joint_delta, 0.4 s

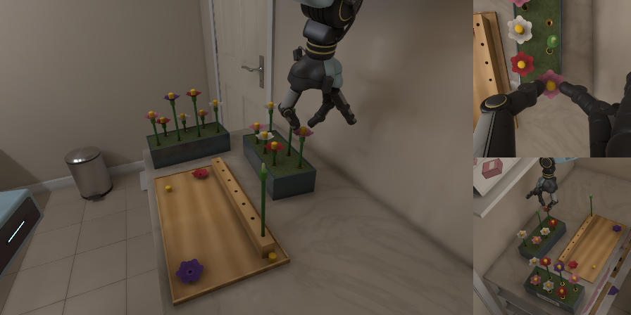R joints 0 42 29 76 -6 59 22, 812 305 217, 2 26 -97, 100 3 3, 22, tips 0 -24 175, 30 117 163, 0 21 178, -30 115 165. Torso joints 439. Camera 543 -266 479, 13 85 -51, 98 -18 -5

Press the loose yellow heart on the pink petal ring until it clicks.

R509491501500504511493490t500506500i500508494m500494500r500510491
